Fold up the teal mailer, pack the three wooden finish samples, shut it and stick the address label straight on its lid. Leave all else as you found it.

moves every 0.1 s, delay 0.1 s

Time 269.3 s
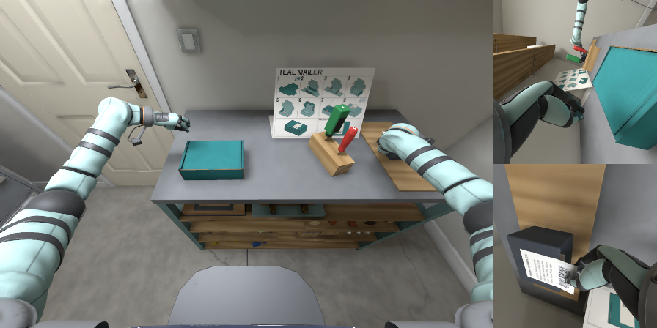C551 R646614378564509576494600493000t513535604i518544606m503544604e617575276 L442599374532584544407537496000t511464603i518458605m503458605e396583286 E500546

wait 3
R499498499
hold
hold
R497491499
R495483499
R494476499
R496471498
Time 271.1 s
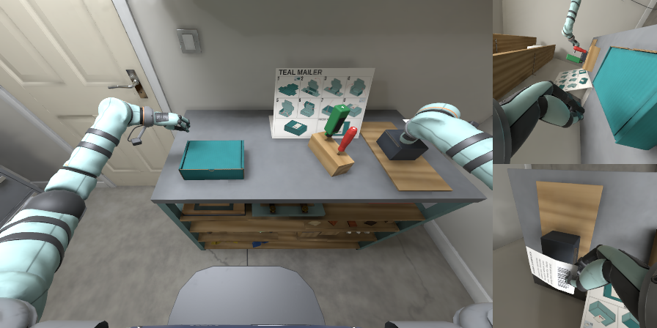C551 R646591368564509576494600493000t513535604i518543605m503544604e626563267 L442599374532584544407537496000t511464603i518458605m503458605e396583287 E500546

R497496496
R488484482
R478471468e512483477
R471467463500499500500
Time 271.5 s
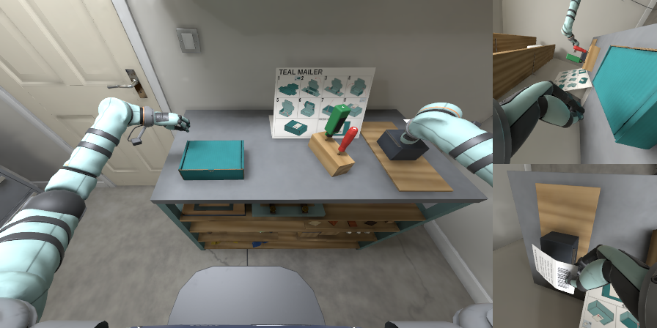C551 R644589365564509576494600493000t513535604i518543605m503544604e628561263 L442599374532584544407537496000t511464603i518458605m503458605e396583286 E500546

R467468466499498500500
R462471474499497501500
R456475480499496501500
R452478484499494501500
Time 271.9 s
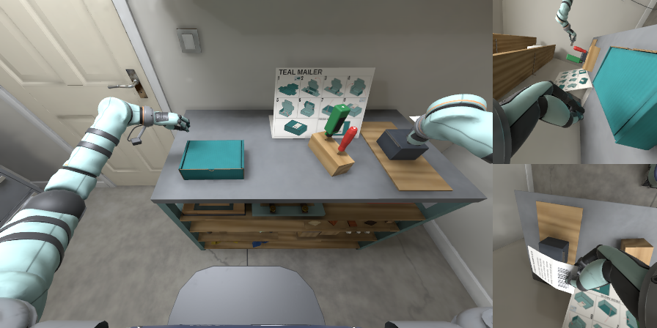C551 R629576351562509578494600493000t512535604i518543605m503544604e632550255 L442599374532584544407537496000t511464603i518458605m503458605e396583287 E500546

R449480486498493502500
R448481488498492502500
R447484490498490502500
R446487491498489502500 Lt499504501i500496501m500495501
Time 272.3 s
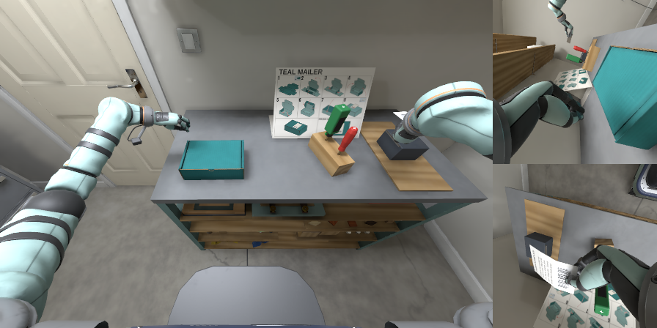C551 R608568345553512584493599490000t512535604i518543605m503544604e631547258 L442599374532584544407537496000t511464603i518458605m503458605e396583286 E500546

R445490492498488503500 Lt499516501i501484502m500486501
R445494494498486503500 Lt499523501i501480501m500479501
R445496496498485503500 Lt500519500i500481499m500485499
R445499497497484503500e482512532 Lt501511499m500489499
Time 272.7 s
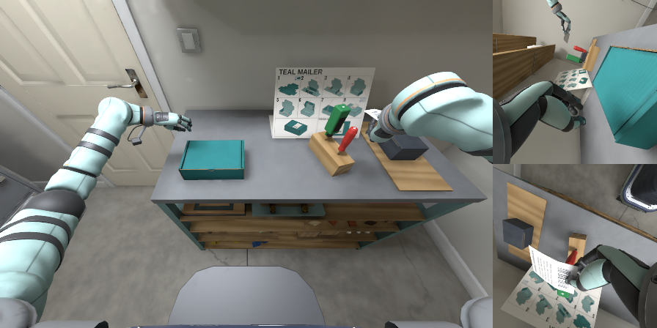C551 R584565342537517591492599485000t512535604i518543605m503544604e626548269 L442599374532584544407537496019t510477605i519445607m503445606e396583286 E500546

R445502498497483503500e479515532 Li499495499
R446505499497482504500e478517529 Lt501501500
R447508499497482504500e477519527 Lt501500500
R449513501497481504500e475524524
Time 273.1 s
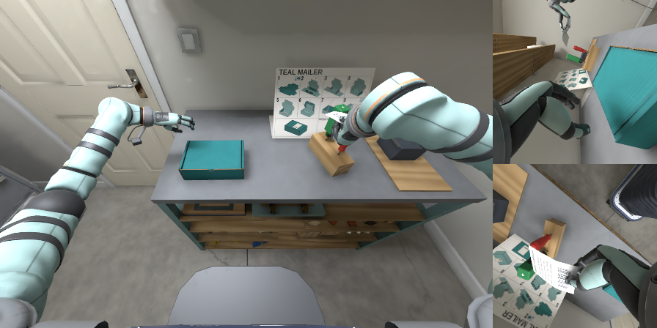C551 R556567342509523597492597478000t512535604i518543605m503544604e615555285 L442599374532584544407537496040t511488604i518435605m503435605e397583286 E500546

R449516503497481504500e474529521 Lt501500500
R450519504497480504500e473532517 Lt502499501
R451520504497480504500e472534514
R452521505497480504500e470534511 L501497498498500502500
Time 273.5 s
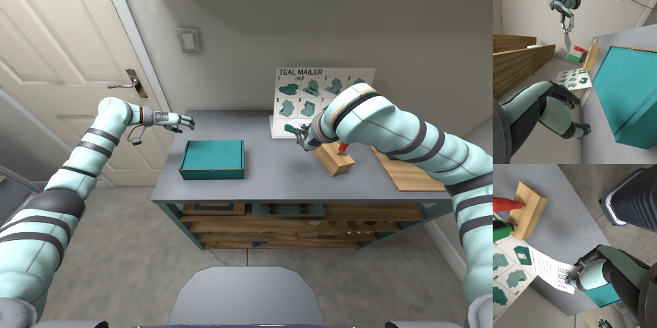C551 R536574343484527595494596472000t512535604i518543605m503544604e606564292 L442599374532584544407537496040t512487604i518435605m503435605e397583286 E500546

R451520506497480504500e469531509 L502496498495499503500
R451520508497481504500e467528508 L503495497493499505500
R451521509497482504500e466526507 L504493497491499507500
R452520510497482504500e465522506 L505492497488499509500
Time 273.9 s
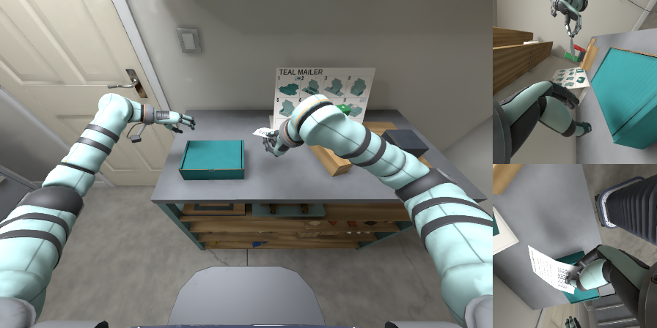C551 R513583346456531584498594465000t512535604i518543605m503544604e592577297 L442598374528588538406533492039t513486605i518435605m503435605e396581288 E500546

R452519511497482504500e463518505 L506491496485498510500
R452519511498482504500 L506490495484498511500
R453518511498483504500 L507491496484498511500
R459516510498486504500 L512494496486498510500
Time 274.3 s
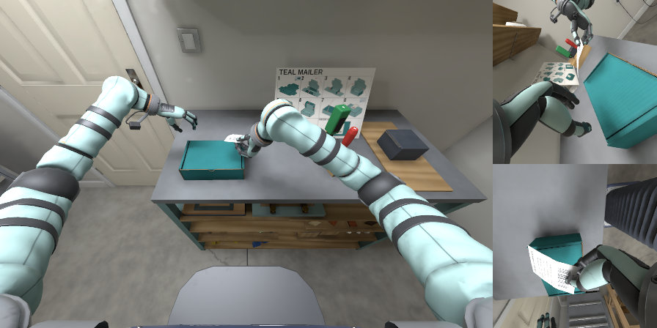C551 R488594351431532565504592460000t512535604i518543605m503544604e572585300 L444595372511598516402514484039t513486605i518435605m503435605e399568295 E500546

R468513508499488503500 L517497497488499508500
R479508505499492502500 L524503497492500506500
R490504503499496501500 L530507498496500503500
R497501501 L534511499
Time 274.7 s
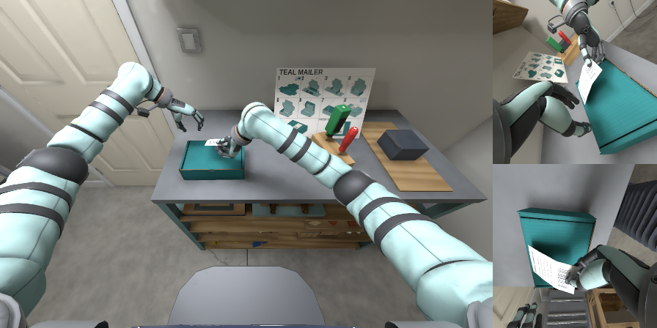C551 R475599354421531553507591458000t512535604i518543605m503544604e564585301 L451596370501600501402501481039t513486605i518435605m503435605e405565300 E500546

L534512499
L522507498
L508501498
Rt502511496m501495498
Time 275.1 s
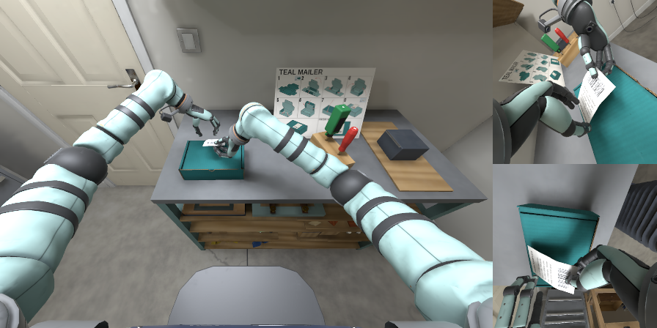C551 R474599354420531552508591458000t512535604i518543605m503544604e562585301 L463600370500600500402500481039t513486605i518435605m503435605e411567302 E500546

hold
hold
hold
R502499499
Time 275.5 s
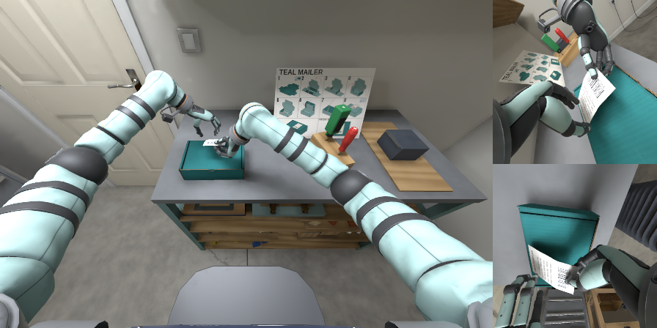C551 R474599354421531552508591458000t513535604i518543605m504544605e563585301 L463601370500600500402500481039t513486605i518435605m503435605e412567302 E500546

R503499499
hold
hold
hold
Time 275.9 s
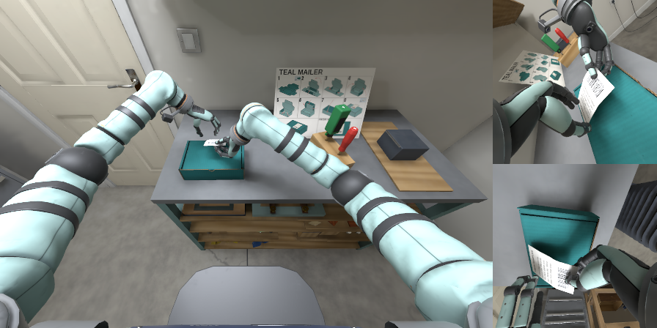C551 R474600354421531552508591458000t513535604i518543605m504543605e563585301 L463601370500600500402500481039t513486605i518435605m503435605e412567302 E500546

R503505495497500500500 L507503499
R505512492493501499500 L513507499
R504515492493501499500 L515509498
R502515493495500500500 L515509498
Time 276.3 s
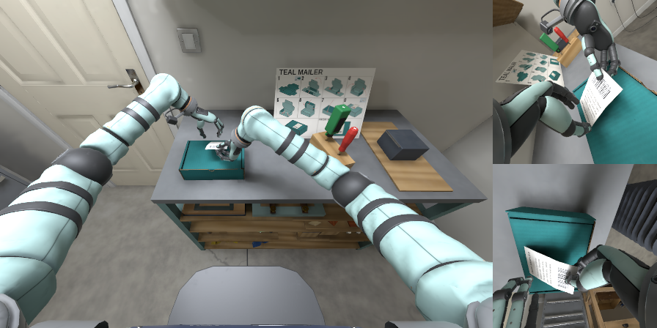C551 R475604353421535551508588453000t513535604i518543605m504543605e564586301 L466603371500600500402500481039t513486605i518435605m503435605e413568303 E500546

R501512495493500500500 L512510499
R501509497490500500500 L510509499
R500507498488500500500 L507509499
R500505498487500500500 L505509498
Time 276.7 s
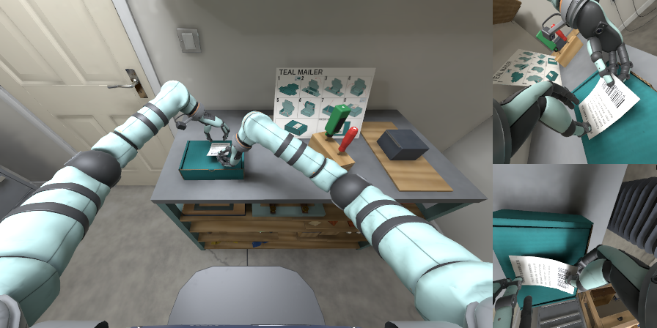C551 R476610351421541546508581442000t513535604i518543605m504543605e563587300 L471608371500600500402500481039t513486605i518435605m503435605e417571303 E500546

R500503499487500499500 L503509498
R501501501488500499500 L501509498
R501500501491500500500 L500508499
R501500500494500500500 L501507499
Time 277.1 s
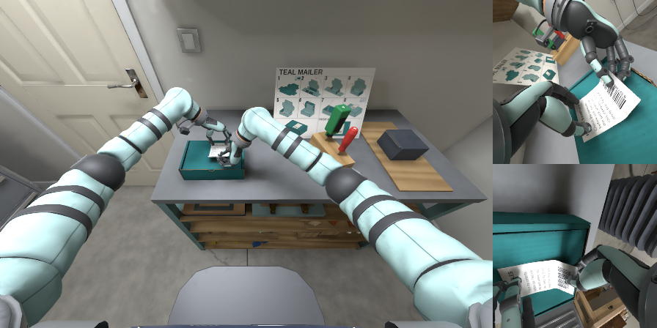C551 R476612351422550538509569428000t513535604i518543605m504543604e559584302 L472613370500600500402500481039t513486605i518435605m503435605e418573303 E500546

L501507498
L500507498
hold
L500504499
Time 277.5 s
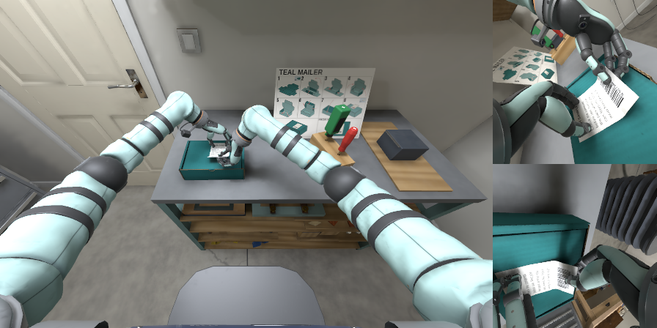C551 R476612351422551536509566425000t513534604i518542605m504543605e558583303 L472615371500600500402500481039t513486605i518435605m503435605e419574303 E500546

Ri499493497m500495497
hold
Rt501509497i500494498m500496498
Rt500503499i500498499m500499499 Lm500500501
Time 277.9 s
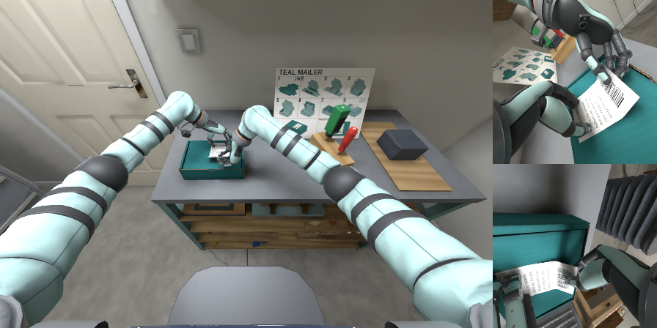C551 R476612352422551536509566425000t513534604i517542605m503543604e558583303 L472615371500600500402500481039t513487605i518435605m503435605e419574303 E500546

R500498499499500500500t500499500i500501500m500501500
Rt500499500m500501500
Rt500498500i500502500m500502500 Lm501499501
Rt500498500i500503500m500502500 Lt500500499
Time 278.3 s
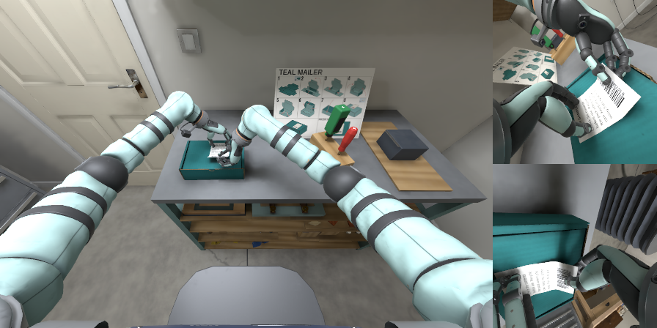C551 R475612351422551535509565425000t513533604i517543605m503545605e558583303 L472615371500600500402500481039t513487605i518435605m503435605e419574303 E500546

R501499500499500500500t500494500i500509500m500506500
Rt500493500i500513500m500509500
R501499500499500500500t500494500i500512500m500509500 Lt499499500
R501500501496500500500i500505500
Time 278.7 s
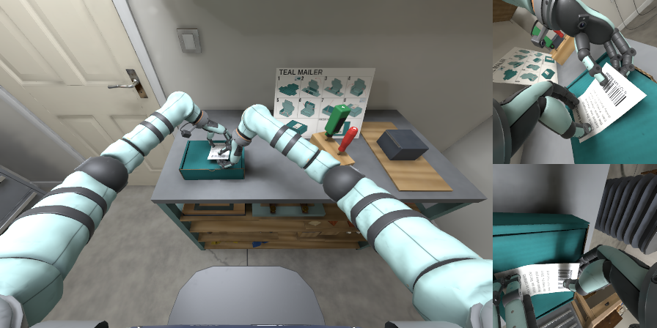C551 R476612352422552535509564424014t512527604i517553605m503553605e557582303 L472615371501600501402501481040t513487604i518435605m504435605e419575303 E500546

R501500501493500500500i501500500m500504500 Lm500498501
R501501501491500500500 Lm500498502
R501501501491500500500
R501502502491500500500i500499500 Lt499499501m500497502
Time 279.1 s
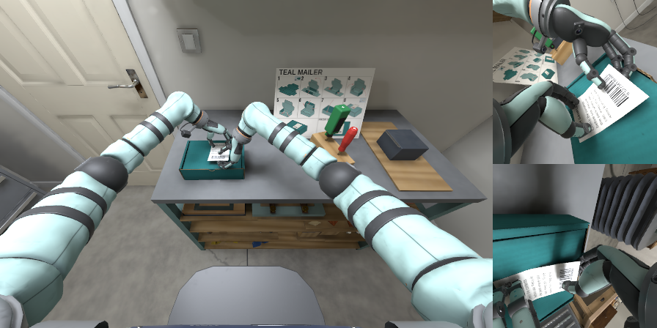C551 R476613352422555529509555417019t513525604i518555605m503558605e554580304 L472615371501600501402501481039t513487604i518435605m504435605e419575303 E500546

R501501501492500500500m500499500
R501500497495500500500m500498500
R500499492m500497500 Lt499499500
R501498489 Lm499497501
